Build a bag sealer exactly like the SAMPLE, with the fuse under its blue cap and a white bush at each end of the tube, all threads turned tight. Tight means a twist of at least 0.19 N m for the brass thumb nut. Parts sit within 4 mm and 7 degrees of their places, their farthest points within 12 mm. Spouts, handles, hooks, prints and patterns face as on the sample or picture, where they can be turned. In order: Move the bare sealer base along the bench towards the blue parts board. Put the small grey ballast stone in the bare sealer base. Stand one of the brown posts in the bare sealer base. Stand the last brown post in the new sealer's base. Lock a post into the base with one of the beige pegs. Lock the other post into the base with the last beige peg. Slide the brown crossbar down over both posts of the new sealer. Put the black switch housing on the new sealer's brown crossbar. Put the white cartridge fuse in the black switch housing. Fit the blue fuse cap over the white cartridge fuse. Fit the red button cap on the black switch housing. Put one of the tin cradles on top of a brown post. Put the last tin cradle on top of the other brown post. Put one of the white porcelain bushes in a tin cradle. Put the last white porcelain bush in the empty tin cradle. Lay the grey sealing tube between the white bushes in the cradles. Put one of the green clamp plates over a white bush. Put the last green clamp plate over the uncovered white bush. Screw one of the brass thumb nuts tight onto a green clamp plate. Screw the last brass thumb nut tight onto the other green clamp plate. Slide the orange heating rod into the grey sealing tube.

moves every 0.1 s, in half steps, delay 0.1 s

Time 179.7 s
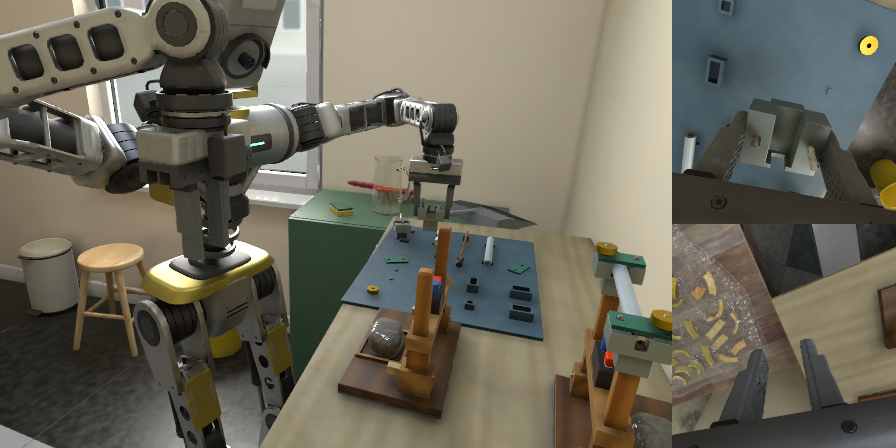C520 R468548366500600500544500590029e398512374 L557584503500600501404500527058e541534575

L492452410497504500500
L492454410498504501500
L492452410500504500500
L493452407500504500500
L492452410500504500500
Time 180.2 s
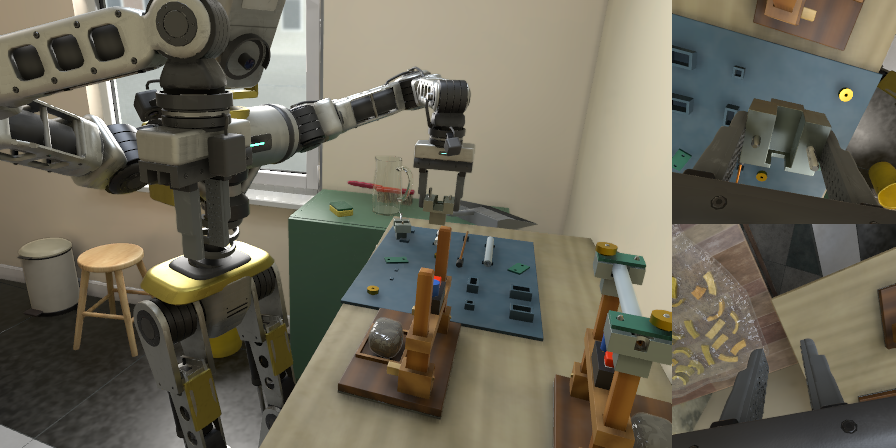C520 R468548366500600500544500590029e398512375 L555571478500600502405500530058e550520551

L494454411499504498500e499462412
L493460420499504498500e494466421
L493464430
L496472449500502500500
L497482466
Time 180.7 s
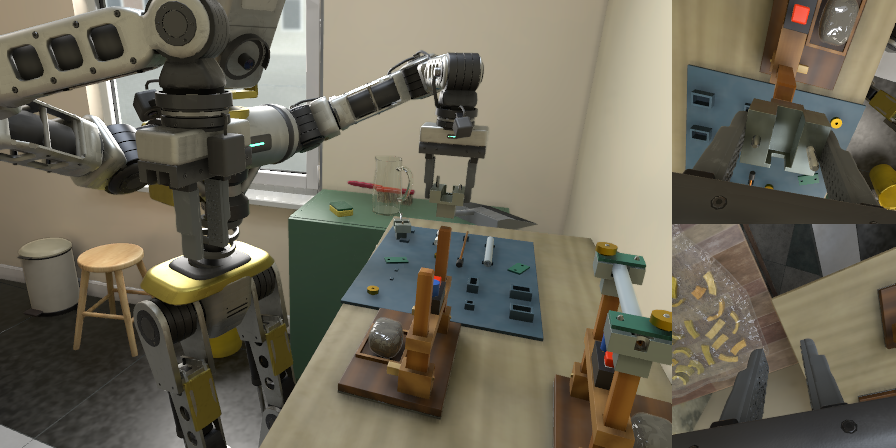C520 R468548366500600500544500590029e398512375 L552559455500600502406500533058e550510526

L499492483
hold
hold
hold
hold
L500506503
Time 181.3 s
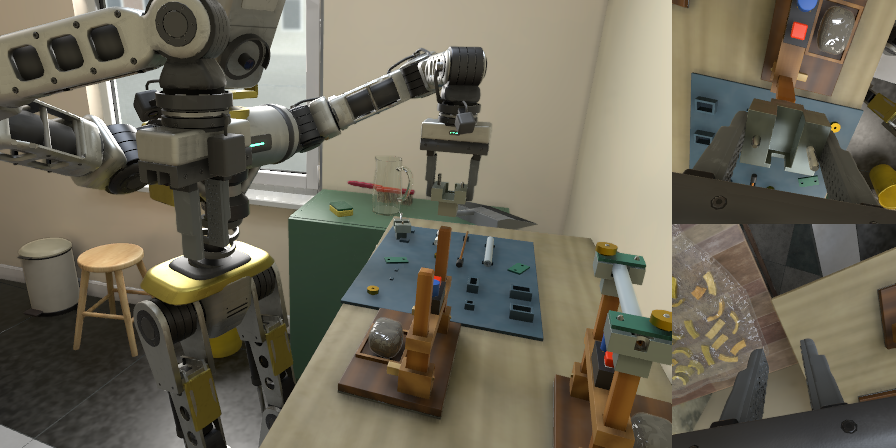C520 R468548366500600500544500590029e398512375 L552558452500600502406500534058e550509523

L500516503
L500526503
L500530503
L498526501
L500520500
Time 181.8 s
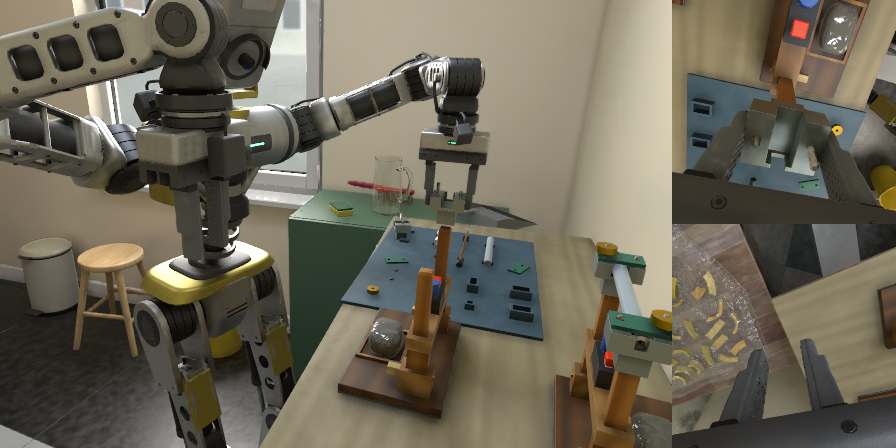C520 R468548366500600500544500590029e398512375 L552564453500600502406500534058e551512524

L501520502
L501520502
L500520503
L500520503
L500520503
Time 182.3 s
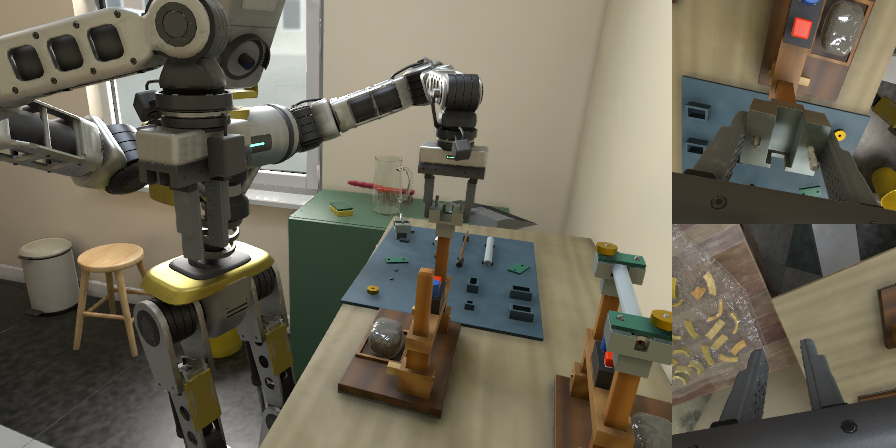C520 R468548366500600500544500590029e398512375 L552569453500600502406500534058e552514525

L500518503
L501510502
L501506502
hold
hold
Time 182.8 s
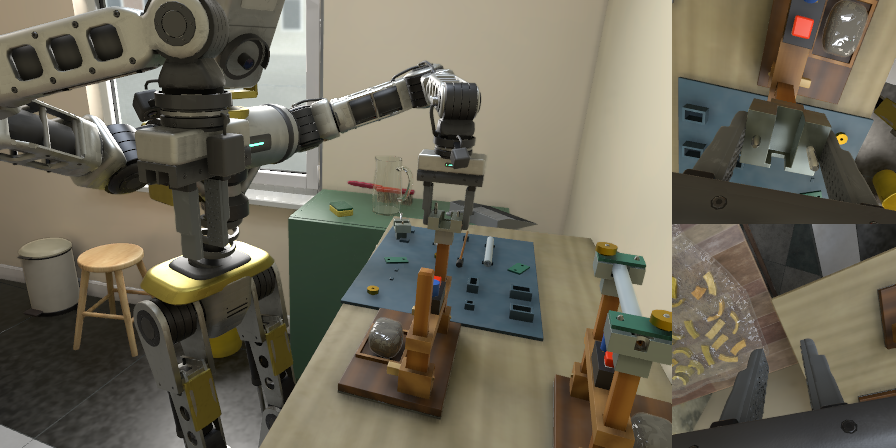C520 R468548366500600500544500590029e398512375 L552572454500600501406500534058e552515525

L501502502
L501500502500500500516
hold
hold
hold
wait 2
